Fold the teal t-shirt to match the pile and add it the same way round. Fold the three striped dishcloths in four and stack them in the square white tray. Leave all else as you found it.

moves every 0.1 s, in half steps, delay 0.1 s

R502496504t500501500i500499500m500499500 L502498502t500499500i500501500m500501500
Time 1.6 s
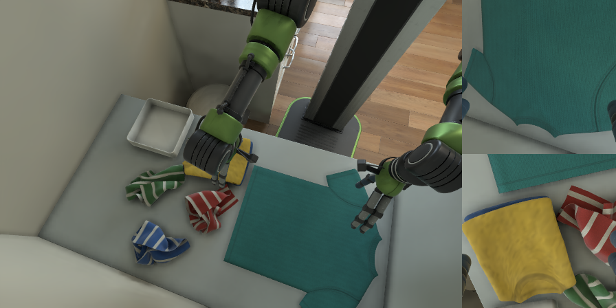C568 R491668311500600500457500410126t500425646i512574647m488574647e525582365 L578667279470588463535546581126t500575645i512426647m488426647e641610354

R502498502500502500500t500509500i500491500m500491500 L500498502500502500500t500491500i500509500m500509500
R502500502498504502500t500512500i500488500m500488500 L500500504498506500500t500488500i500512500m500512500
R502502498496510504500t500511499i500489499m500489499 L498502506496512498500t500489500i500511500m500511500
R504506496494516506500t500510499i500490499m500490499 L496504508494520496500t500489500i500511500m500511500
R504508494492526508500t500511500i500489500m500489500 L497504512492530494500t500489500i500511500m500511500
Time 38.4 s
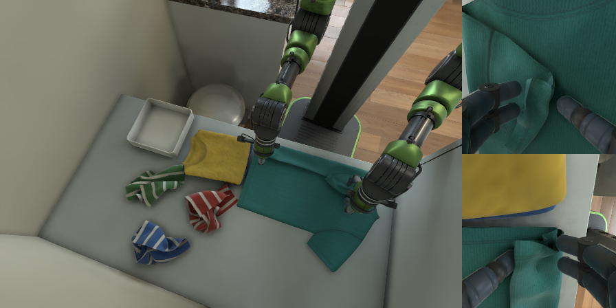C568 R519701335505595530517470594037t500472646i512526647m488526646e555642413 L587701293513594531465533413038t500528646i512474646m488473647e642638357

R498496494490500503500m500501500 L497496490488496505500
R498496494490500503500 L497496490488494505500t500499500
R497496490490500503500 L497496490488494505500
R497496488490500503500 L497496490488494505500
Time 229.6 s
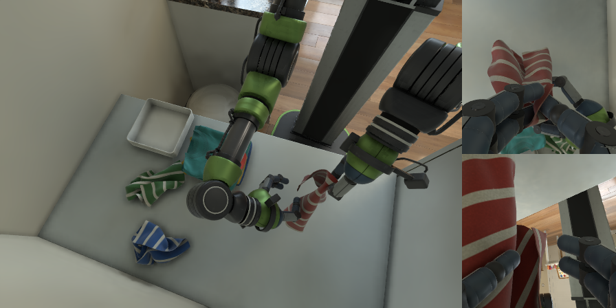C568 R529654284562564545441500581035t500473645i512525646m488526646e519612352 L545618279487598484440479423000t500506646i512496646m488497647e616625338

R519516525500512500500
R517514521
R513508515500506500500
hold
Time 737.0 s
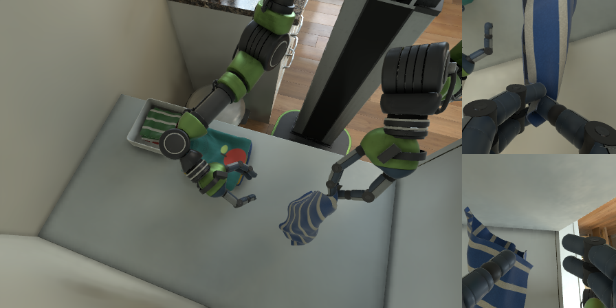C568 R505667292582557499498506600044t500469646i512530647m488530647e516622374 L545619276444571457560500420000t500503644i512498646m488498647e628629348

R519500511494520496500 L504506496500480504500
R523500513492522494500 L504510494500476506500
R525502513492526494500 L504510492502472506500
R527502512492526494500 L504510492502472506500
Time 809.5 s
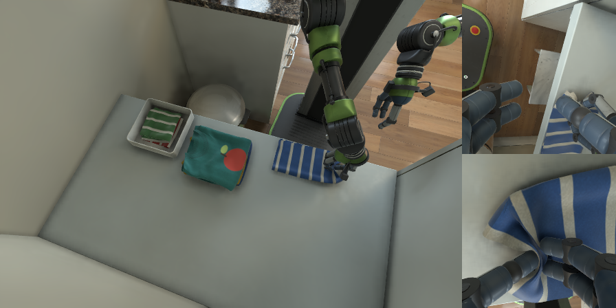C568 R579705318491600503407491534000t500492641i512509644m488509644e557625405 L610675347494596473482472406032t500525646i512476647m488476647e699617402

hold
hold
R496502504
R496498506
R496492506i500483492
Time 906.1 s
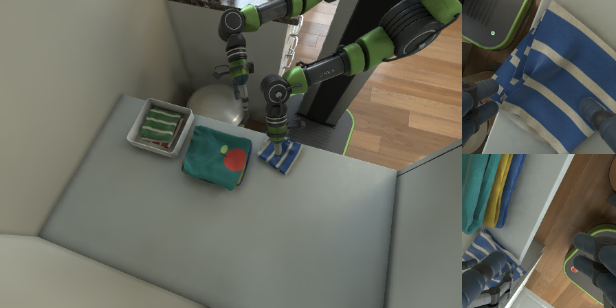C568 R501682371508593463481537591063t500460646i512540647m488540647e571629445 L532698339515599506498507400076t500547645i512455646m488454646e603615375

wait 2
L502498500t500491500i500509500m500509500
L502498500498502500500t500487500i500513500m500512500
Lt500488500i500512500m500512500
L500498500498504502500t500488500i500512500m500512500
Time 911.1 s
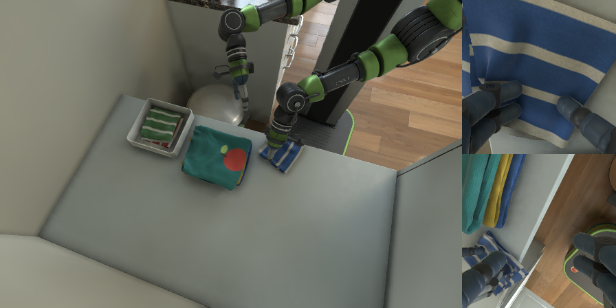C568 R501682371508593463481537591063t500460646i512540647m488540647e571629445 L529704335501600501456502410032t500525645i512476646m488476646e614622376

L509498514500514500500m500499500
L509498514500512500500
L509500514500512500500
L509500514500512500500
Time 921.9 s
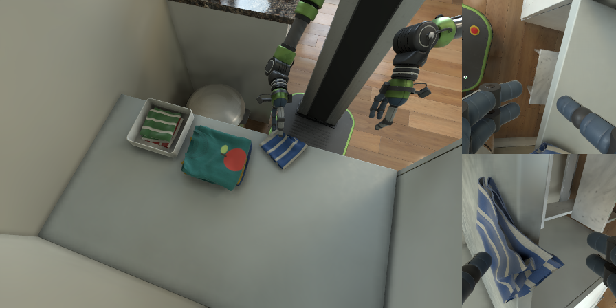C568 R535710356499560420501580560090t500446646i512553647m488553647e568627459 L608676346495596473481472406033t500526645i512476646m488475647e696619402

R500500460498502500500
R500498460
R500496462
R500494468t500503500i500498500m500498500
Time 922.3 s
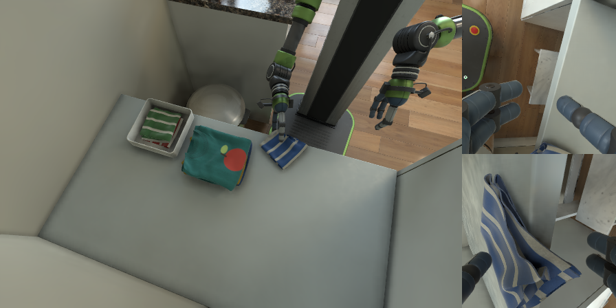C568 R535710351498559419501581559090t500446646i512553647m488553647e564628457 L608676346495596473481472406033t500526645i512476646m488475647e696619402

R501494480t500506500i500495500m500496500
R499492490t500502500i500497500m500498500
R500490498t500503500i500497500m500498500
R500490502t500512499i500490500m500490500
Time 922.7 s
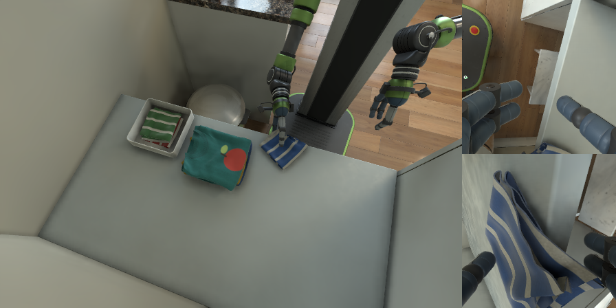C568 R535709346498559419501581559083t500450646i512550647m488550647e562628456 L608676346495596473481472406033t500526645i512476646m488475647e696619402

R500492504t500504500i500496500m500496500
R500492506t500503500i500496500m500496500
R500492506m500498500
R500492506t500503500i500497500m500496500
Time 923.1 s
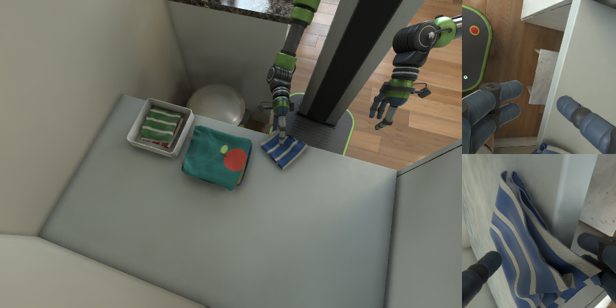C568 R535708347498559419501581559071t500456646i512544647m488545647e562628457 L608676346495596473481472406033t500526645i512476646m488475647e696619402

R500492504t500504500m500498500
R500492504t500513498i500491499m500492499
R500492504t500502500i500499500m500499500
R500490504t500511498i500491499m500490499
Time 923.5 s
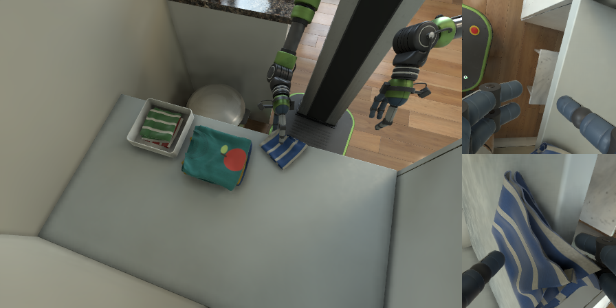C568 R535707347498559419501581559062t500461645i512540647m488541647e563628458 L608676346495596473481472406033t500526645i512476646m488475647e696619402

R498490506t500499500i500498500m500497500
R498492506t500506500i500495500m500495500
R500492506t500505500i500495500m500497500
R500492504t500507499m500496499
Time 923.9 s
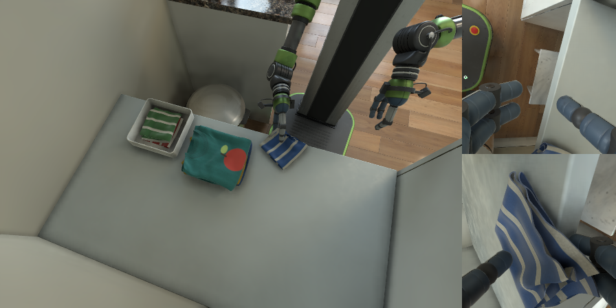C568 R535706348498559419501581559051t500466645i512535646m488535646e564627459 L608676346495596473481472406033t500526645i512476646m488475647e696619402

R500492504t500500501m500497500
R500492504t500504500i500496500m500496500
R500492506t500504500i500496500m500496500
R500492506t500506498i500495499m500495499
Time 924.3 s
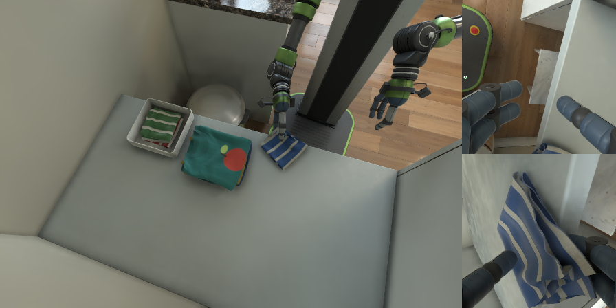C568 R535704349498559419501581559042t500471645i512531646m488531646e565627460 L608676346495596473481472406033t500526645i512476646m488475647e696619402

R500492504t500500501i500497500m500498500
R500492504t500503500i500497500m500497500
R500492504t500513497i500490498m500490498
R500492506t500501501i500497501m500496501
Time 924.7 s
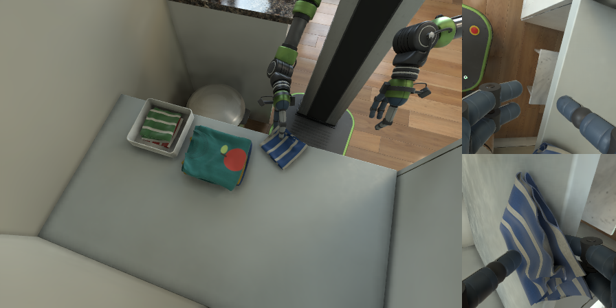C568 R535703349498559419501581559034t500475645i512526646m488527646e566627461 L608676346495596473481472406033t500526645i512476646m488475647e696619402

Rt500502500i500497500m500497500
Rt500494502i500500501m500501501
Rt500496501
hold
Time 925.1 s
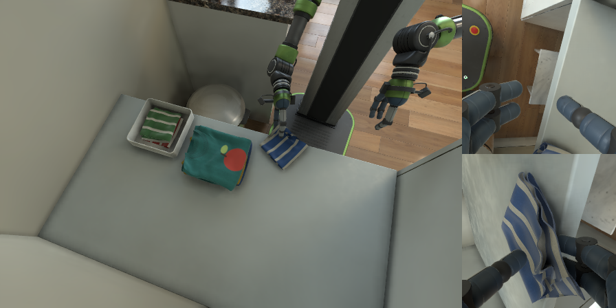C568 R535702350498559419501581559026t500480645i512523646m488522646e566626462 L608676346495596473481472406033t500526645i512476646m488475647e696619402

hold
Rt500502500i500498500m500498500
R500502502t500505499i500496499m500497500
Rt500510497i500492498m500493499
R500504504t500505499i500495499m500497500
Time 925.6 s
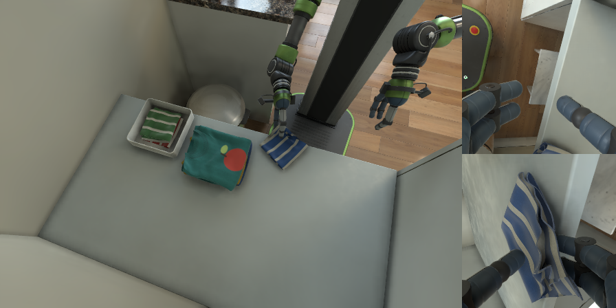C568 R535702350498559419501581559024t500480645i512521646m488520646e566626462 L608676346495596473481472406033t500526645i512476646m488475647e696619402

Rt500504499i500496499m500497499
R498504504t500499502i500500501m500499501
Rt500504499i500497499m500495499
Rt500515494i500488496m500487496
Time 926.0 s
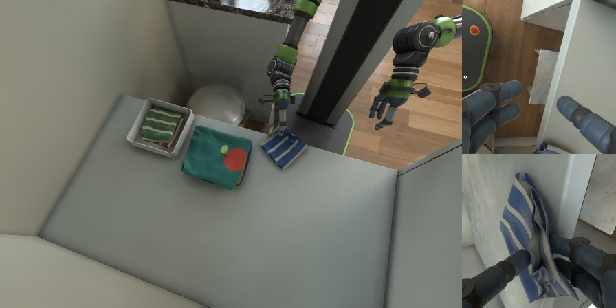C568 R535703351498559419501581559016t500484645i512517646m488517646e566626462 L608676346495596473481472406033t500526645i512476646m488475647e696619402

Rt500502500i500499500m500498500
Rt500506498i500495499m500495498
Rt500492504i500501503m500500503
R500500502m500499502
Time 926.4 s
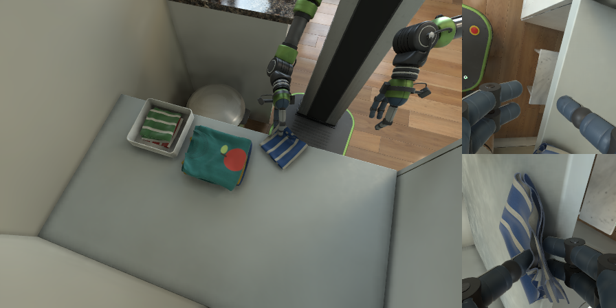C568 R535703351498559419501581559003t500491642i512511644m488511644e566626462 L608676346495596473481472406033t500526645i512476646m488475647e696619402

Ri500499502m500499502
Ri500496500m500495500
Ri500495500m500495500
Ri500495500m500494500
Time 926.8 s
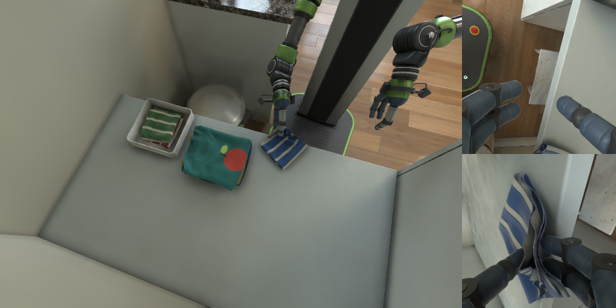C568 R535703351498559419501581559008t500484646i512510647m488508647e567626462 L608676346495596473481472406033t500526645i512476646m488475647e696619402

Ri500495500m500494500
Ri500495500m500494500
Ri500494500
Rt500508498i500495498m500495498
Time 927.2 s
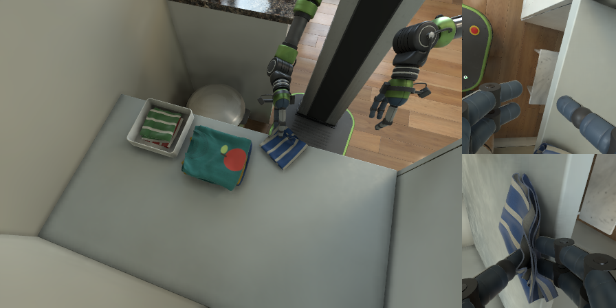C568 R535703351498559419501581559003t500483646i512504647m488502647e567626462 L608676346495596473481472406033t500526645i512476646m488475647e696619402

Rt500520491i500487493m500487492
Rt500530484i500480488m500479487
Rt500531482i500478487m500476486
Rm500476486
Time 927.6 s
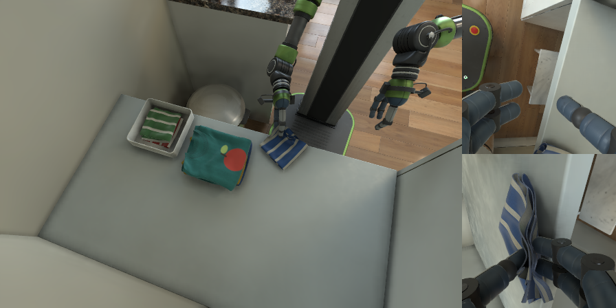C568 R535703351498559419501581559000t500485645i512502646m488502647e567626462 L608676346495596473481472406033t500526645i512476646m488475647e696619402

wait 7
R500498500502500500500
R502492498504500500500
R502484492510498499500
R501476488514496501500
R501472484520494501500
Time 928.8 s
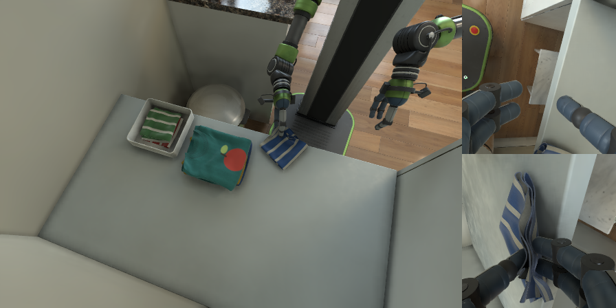C568 R535702350498561421501579561000t500485645i512502646m488502647e567626463 L608676346495596473481472406033t500526645i512476646m488475647e696619402

R501468484522494501500
R501466484524494501500
R499466486524494501500
R499468484524494501500
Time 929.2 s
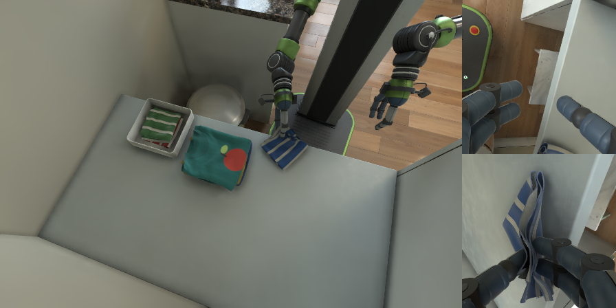C568 R536698348501570429498571570000t500486645i512502646m488502647e567625465 L608676346495596473481472406033t500526645i512476646m488475647e696619402

R497468484522494501500
R497470484522494501500
R495470486522494501500
R497470486524492501500
